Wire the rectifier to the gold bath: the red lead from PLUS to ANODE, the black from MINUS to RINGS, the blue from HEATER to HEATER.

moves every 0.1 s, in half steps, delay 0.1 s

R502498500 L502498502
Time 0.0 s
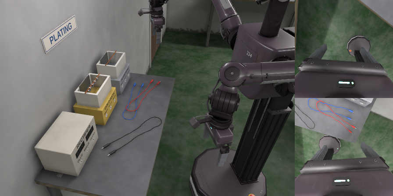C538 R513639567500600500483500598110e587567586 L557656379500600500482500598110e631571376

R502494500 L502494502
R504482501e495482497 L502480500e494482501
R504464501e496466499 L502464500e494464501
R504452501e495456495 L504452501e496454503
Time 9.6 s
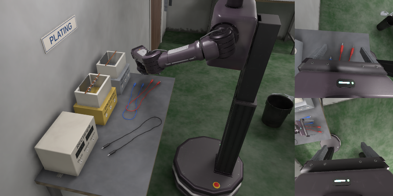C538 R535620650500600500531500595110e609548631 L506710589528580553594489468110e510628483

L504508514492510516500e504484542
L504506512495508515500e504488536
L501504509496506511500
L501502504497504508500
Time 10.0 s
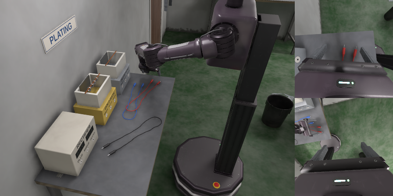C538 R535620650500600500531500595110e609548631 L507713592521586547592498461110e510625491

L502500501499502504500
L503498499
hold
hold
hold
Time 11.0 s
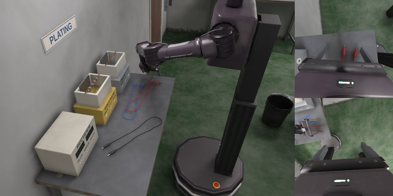C538 R535620650500600500531500595110e609548631 L507713593520587546592500460110e510624493

L501498498500500500460
L501498498500500500460
L503498497500500500460
L503498497
L501498496500500500460
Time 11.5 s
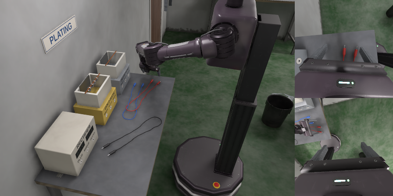C538 R535620650500600500531500595110e609548631 L507713593520587546592500460099e510624493

L501498498500500500460
L501498498500500500460
L503498497502500501465
hold
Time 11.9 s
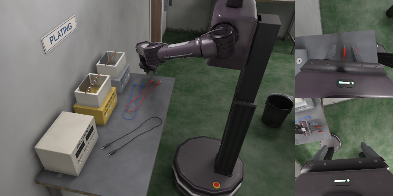C538 R535620650500600500531500595110e609548631 L507713593520587546592500460034e510624493

L501498496500500500500
hold
hold
L503500499
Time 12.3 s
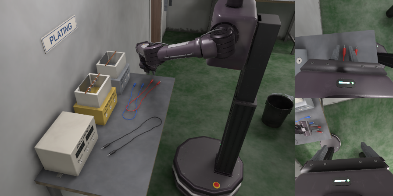C538 R535620650500600500531500595110e609548631 L507713593520587546592500460028e510624493

L501502496
L502504494
L501508492
L501512490
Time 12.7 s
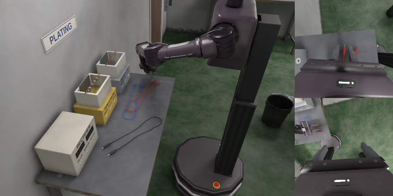C538 R535620650500600500531500595110e609548631 L507714592520587546592500460028e510624493

L501516490
L501518490
L504522489
L501528490499502502500
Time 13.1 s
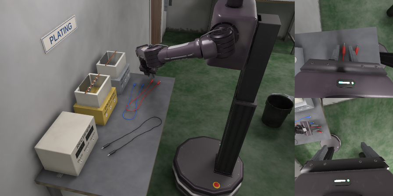C538 R535620650500600500531500595110e609548631 L507718591520587546592500460028e511626492

L500532494
L503532497
L503526497
L501516496
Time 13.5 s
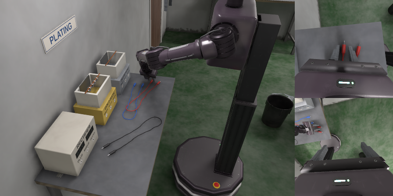C538 R535620650500600500531500595110e609548631 L507725590520587545591500459028e513630494

L501506496
hold
hold
L501498496502500501472
hold
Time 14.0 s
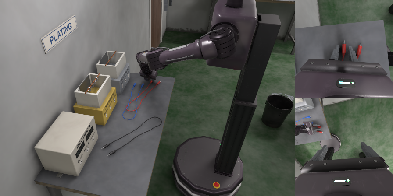C538 R535620650500600500531500595110e609548631 L507727590520587545591500459028e513631494

hold
hold
hold
hold
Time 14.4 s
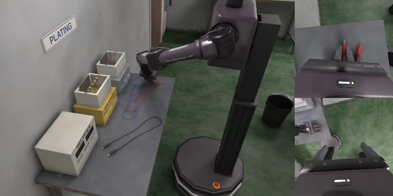C538 R535620650500600500531500595110e609548631 L507727590520587546591501459012e513631494

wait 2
L503486499
L501468496
L500444489500498500500e481466483
L497430478499496497500e477462469
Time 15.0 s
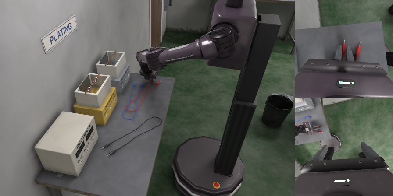C538 R535620650500600500531500595110e609548631 L507724590520587546591501459011e512630492

L490444445499488497500e477472439
L484468414498482499500e483486411
L481486398498480499500
L481496393497478497500
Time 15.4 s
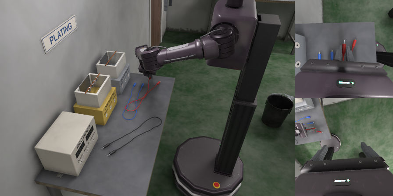C538 R535620650500600500531500595110e609548631 L504712579516587546595500468011e507623477

L480500395497476497500
L479498397496476499500
L480498395496476499500e519484411
L479500393496476499500
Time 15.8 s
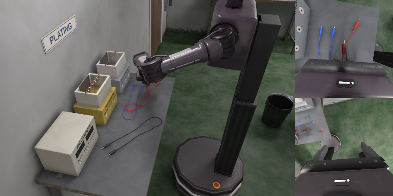C538 R535620650500600500531500595110e609548631 L500712555509588547599498485011e509623455

L478500395498476499500
L481500393499476497500
L478500395497476497500
L478500395496474499500e540478436
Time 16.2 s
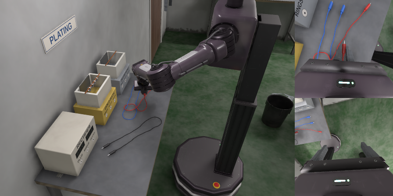C538 R535620650500600500531500595110e609548631 L495712532501589546600496505011e517619435

L480500395496474499500
L480498395496474499500
L478498395496474499500
L480498395496474499500
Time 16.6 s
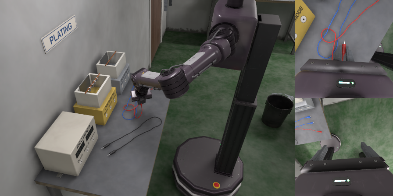C538 R535620650500600500531500595110e608548631 L489712508493590543597496525011e527614420

L478500395496474499500
L478500395496474499500
L481500393496472499500
L481498393496472499500
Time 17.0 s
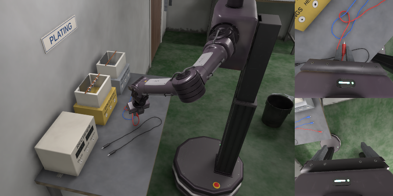C538 R535620650500600500531500595110e608548631 L484712481485591538588495546011e541609408

L478498395496474499500
L480498395496474499500
L480498395496474499500
L481498393496474499500
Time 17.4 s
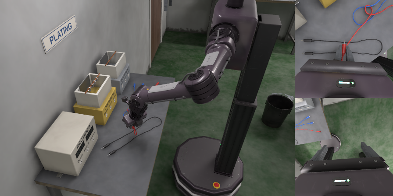C538 R535620649500600500531500595110e608548631 L480712460480592532578496562011e548606405

L481500393496474499500
L481500393496474499500
L480498395496474499500
L482498396496474499500
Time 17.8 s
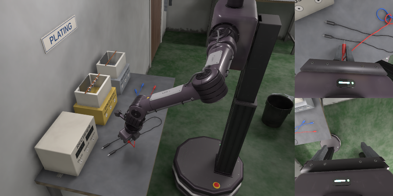C538 R535620649500600500531500595110e608548631 L475712436475593526564496577011e553604402

L482498394496474499500
L482496394496476501500
L482498394496476501500
L480498395496476499500
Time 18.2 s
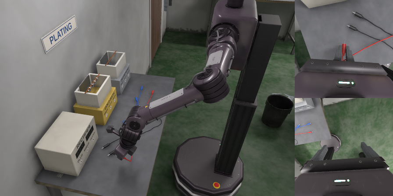C538 R535620649500600500531500595110e608548631 L470711412472594518548498588011e553604402

L477498398496476499500
L471500407497476501500
L454502445499478508500e462520518
L438504489500480513500e460516522
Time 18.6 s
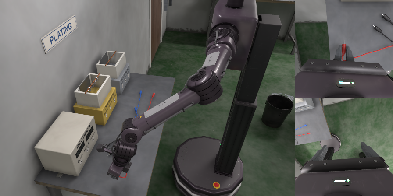C538 R535620649500600500531500595110e608548631 L463712388468594510528499596011e546608406

L440502532501488515500
L453504562501496515500
L457504572501498515500
L459506573502500513500
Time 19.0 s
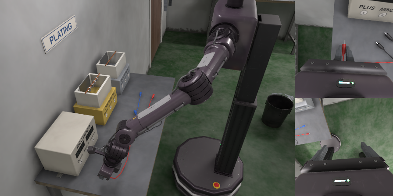C538 R535620649500600500531500595110e608548632 L451713394459591508521501598011e543610408

L456508563503500510500
L455512550502500507500
L461512533501500504500
L473508516501500503500
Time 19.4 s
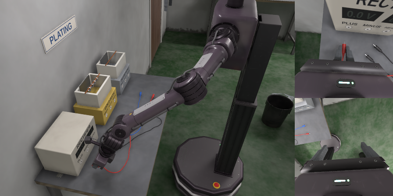C538 R535620649500600500531500595110e608548631 L441716408452587510521501598011e538613411

L489502507
hold
hold
L503496499
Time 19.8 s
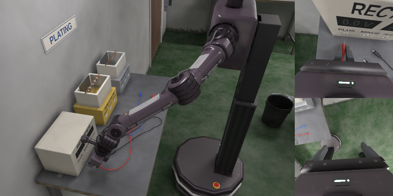C538 R535620649500600500531500595110e608548631 L437718410451587510521500598011e535615414

hold
hold
L496496505
L488496509
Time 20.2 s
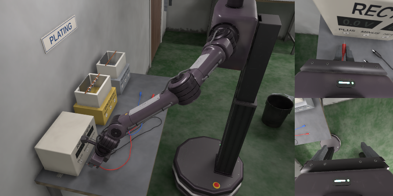C538 R535620649500600500531500595110e608548631 L437717410451587510521500598011e535615414

L486496510
L489496507
L494496506
hold
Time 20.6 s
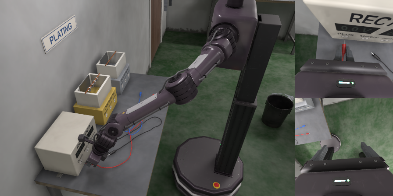C538 R535620649500600500531500595110e608548631 L434717411451587510521500598011e532617416

hold
hold
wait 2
L503496503
hold
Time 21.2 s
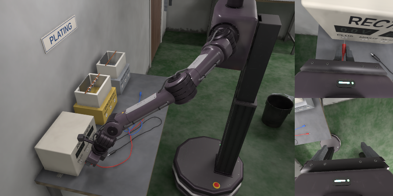C538 R535620649500600500531500595110e608548631 L433717411451587510521500598011e532617416

hold
L504498501
hold
L502496501
L496496501
L489496502500502500500
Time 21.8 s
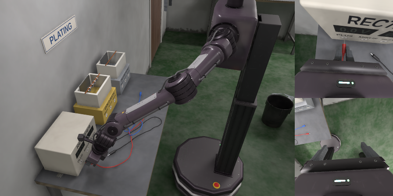C538 R535620649500600500531500595110e608548631 L433717411451587510521500598011e532617416

L485498505
L485498507
L483496507
L478492507
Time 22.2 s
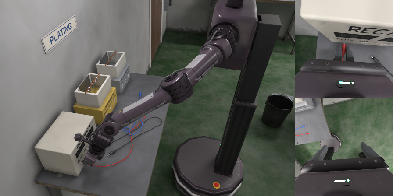C538 R535620649500600500531500595110e608548631 L430717412452587511522500598011e529618419

L476490508
L472490507
L476490506
hold
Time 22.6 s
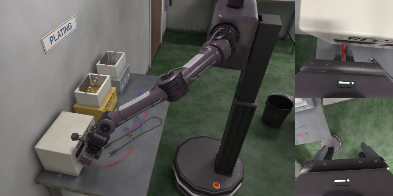C538 R535620649500600500531500595110e608548631 L428717412454588510522500598011e525620425

hold
L488492504
L495494502
L502496501
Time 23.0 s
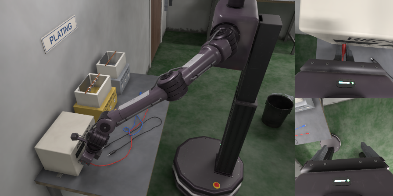C538 R535620649500600500531500595110e608548631 L428717412454588510522500598011e525620424

L504496501502500507517
L503496503
L503496503
hold
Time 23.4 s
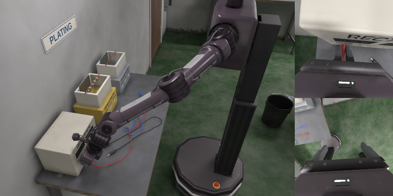C538 R535620649500600500532500595110e608548631 L428717412452587511522500598011e527619421

hold
hold
hold
hold
